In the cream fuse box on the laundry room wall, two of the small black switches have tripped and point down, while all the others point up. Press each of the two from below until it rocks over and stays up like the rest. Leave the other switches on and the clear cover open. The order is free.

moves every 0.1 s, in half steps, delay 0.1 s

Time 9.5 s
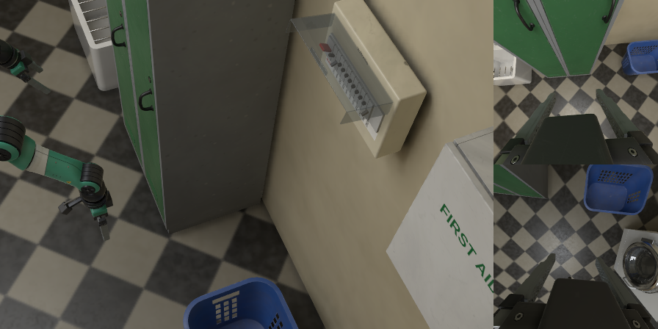C558 R427937468500600500539500408080e384833469 L369936594544588519539500408080e292854561

hold
B502498501
B507491505
B514482510
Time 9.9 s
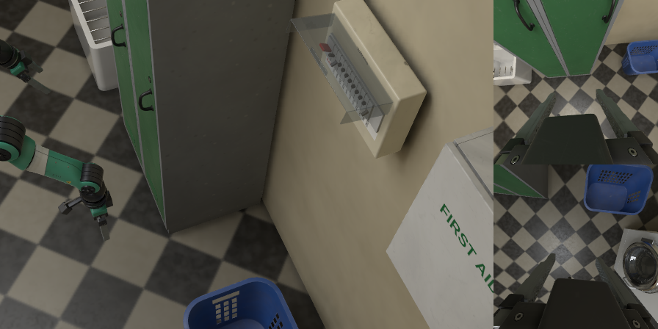C558 R427937468500600500539500408080e384833469 L369936594544588519539500408080e292854561

B521472515
B528463519
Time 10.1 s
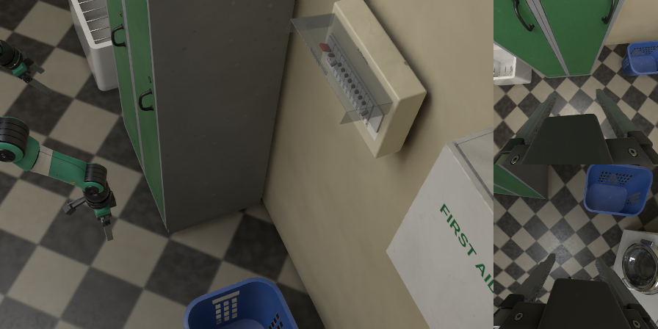C558 R431937468500600500541500409080e388833468 L371936593544588519540500409080e295854559

B534456524
B538451527
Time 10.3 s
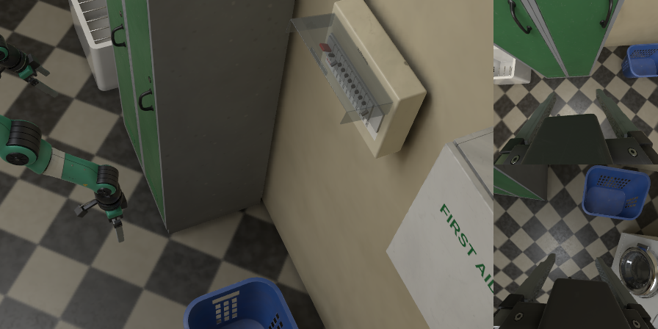C558 R439937467500600500543500410080e396833465 L377936590543588520543500410080e301854554

B542447529
B544444531
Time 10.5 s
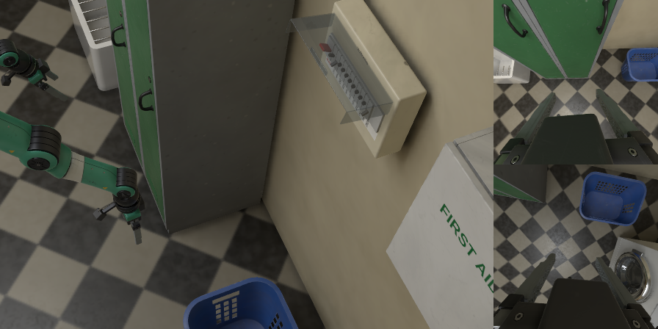C558 R452937466500600500546500411080e409833463 L385936586543588522546500411080e310854548

B545443532
B544444531
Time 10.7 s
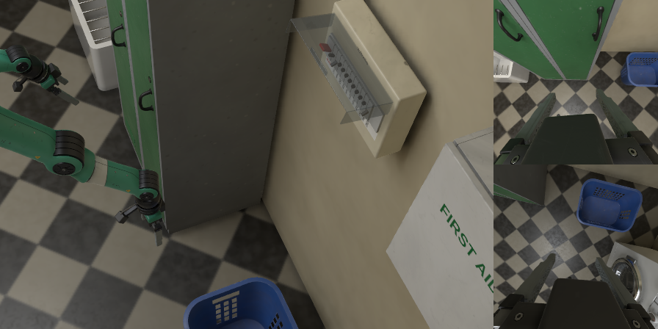C558 R466937465500600500550500413080e423833460 L394936582542588524550500413080e321854541

B543446529
B540449527
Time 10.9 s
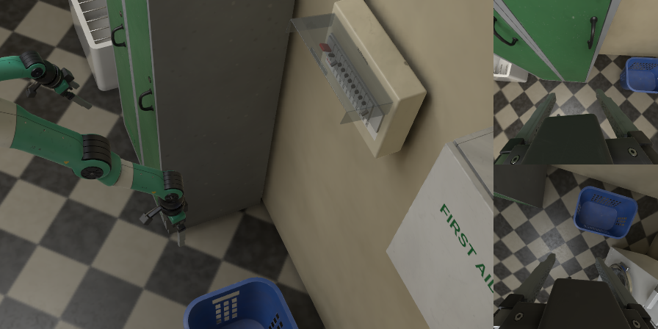C558 R481937464500600500554500416080e438833458 L403936579541588526554500416080e333854534

B535455525
B529462521
